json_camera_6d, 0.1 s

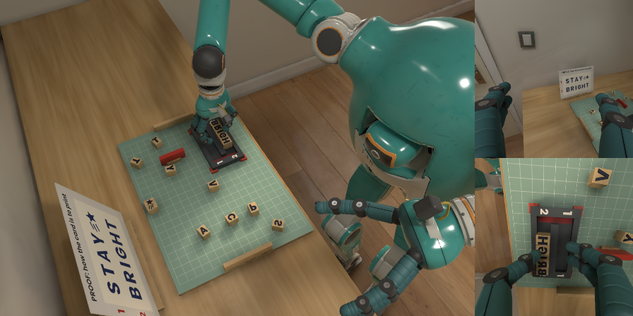R -55 -68 1116, 3 60 80, -84 45 -30, 39, tips 0 -28 145, 12 27 146, -12 28 147. L 132 127 557, -91 32 25, -10 -78 62, 126, tips 0 75 145, 12 -74 147, -12 -74 147. Base. Camera 904, -5 -62 -78
{"right": {"position": [-0.055, -0.068, 1.116], "rotation": [0.538, 0.666, -0.516, -0.842, 0.449, -0.299], "gripper": 0.039, "thumb": [0.000, -0.028, 0.145], "index": [0.012, 0.027, 0.146], "middle": [-0.012, 0.028, 0.147]}, "left": {"position": [0.132, 0.127, 0.557], "rotation": [-0.391, -0.542, -0.744, -0.103, -0.778, 0.620], "gripper": 0.126, "thumb": [0.000, 0.075, 0.145], "index": [0.012, -0.074, 0.147], "middle": [-0.012, -0.074, 0.147]}, "base": [0.000, 0.000, 0.000]}

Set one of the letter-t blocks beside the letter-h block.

{"right": {"position": [-0.105, -0.068, 1.119], "rotation": [0.260, 0.768, -0.585, -0.965, 0.229, -0.127], "gripper": 0.039, "thumb": [0.000, -0.029, 0.145], "index": [0.012, 0.027, 0.146], "middle": [-0.012, 0.028, 0.147]}, "left": {"position": [0.132, 0.127, 0.557], "rotation": [-0.391, -0.541, -0.744, -0.103, -0.778, 0.620], "gripper": 0.126, "thumb": [0.000, 0.075, 0.145], "index": [0.012, -0.074, 0.147], "middle": [-0.012, -0.074, 0.147]}, "base": [0.000, 0.000, 0.000]}
